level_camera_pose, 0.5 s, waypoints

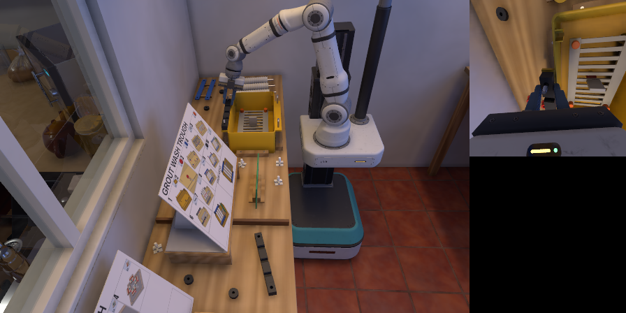R -93 818 1278, -23 96 -18, 97 22 -9, 25. Base. Camera 964, -5 67 74, 100 8 0
R477705570477596482597522491025 B500500500

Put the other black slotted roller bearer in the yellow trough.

R477705569477596482597522491040
